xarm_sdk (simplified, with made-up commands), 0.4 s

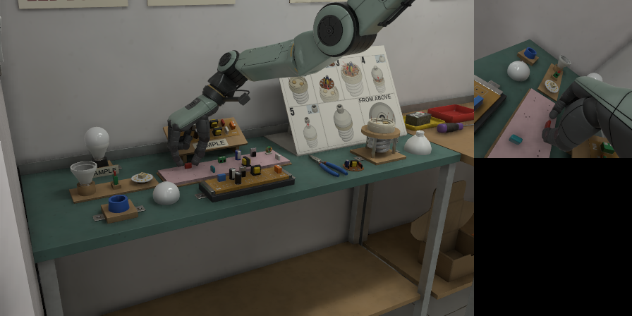R 608 -371 36, 6 3 -100, 92 38 7, 10, tips 20 36 148, 21 77 150, 8 52 89, -13 48 79. Base. Camera 482 715 472, 0 -93 -37, -100 0 1
arm.set_servo_cartesian([608.1, -370.6, 35.6, 176.0, -0.5, 112.6])
arm.set_gripper_position(71)
arm.move_thumb(19.9, 36.2, 148.5)
arm.move_index(20.8, 77.4, 149.5)
arm.move_middle(7.9, 52.5, 88.5)
arm.move_ring(-13.4, 48.3, 78.6)
base.move(0.0, 0.0, 0.0)

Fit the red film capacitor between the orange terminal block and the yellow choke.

arm.set_servo_cartesian([608.3, -370.9, 30.4, 176.1, -0.4, 112.6])
arm.set_gripper_position(91)
arm.move_thumb(19.7, 34.4, 148.8)
arm.move_index(20.6, 78.3, 149.5)
arm.move_middle(7.4, 52.7, 89.2)
arm.move_ring(-13.4, 48.3, 79.6)
base.move(0.2, 0.0, 0.0)
